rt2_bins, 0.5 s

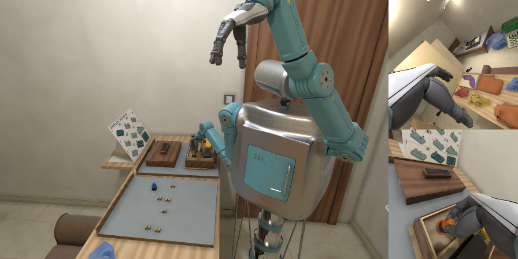R -91 -596 109, 17 2 -98, -41 -91 -9, 11, tips 15 32 124, 23 57 126, 6 59 125. L 442 9 778, 20 0 -98, -98 0 -20, 96, tips 15 12 123, 21 -106 124, 4 -106 125. Base. Camera 925 332 847, -68 -62 -39, -67 74 -1

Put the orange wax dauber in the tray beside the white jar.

0 132 130 124 116 159 127 255 128 128 128 128 128 128 128 128 128 128 128 128 128 128 128 0 128 128 128 128 128 128 128 128 128 128 128 128
